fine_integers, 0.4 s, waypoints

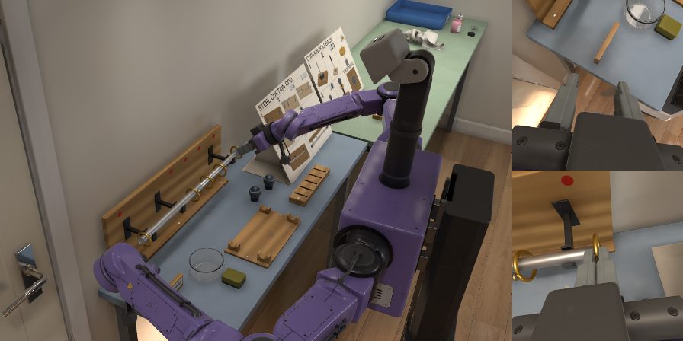R 550 -313 167, 76 -6 -65, -8 -100 0, 5. L 512 318 175, 16 -59 -79, -96 -27 0, 45. Base. Camera -23 1049 1073, 30 -78 -55, -92 -38 4
55006,-31255,16739,28159,-1175,13077,521,51217,31790,17463,21143,-16040,7200,4487,0,0,0

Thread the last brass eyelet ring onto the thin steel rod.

55087,-29335,16086,28163,-1169,13079,22,51226,31810,17453,21139,-16038,7202,4487,-2,1,-3
